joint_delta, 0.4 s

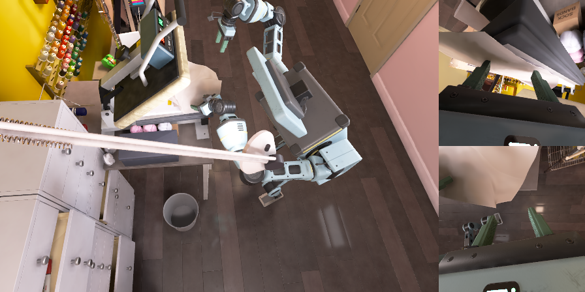R joints 92 128 -20 117 126 -103 17, 243 -500 1118, 23 -3 -97, -13 -99 0, 62. L joints 120 -13 -77 86 -122 56 -145, 438 -312 979, 28 -76 -58, 94 35 -1, 80. Torso joints 307. Camera 727 413 1986, -24 -40 -88, -90 42 5

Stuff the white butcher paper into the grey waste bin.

R499500500500500500500500 L495503495506488494505490
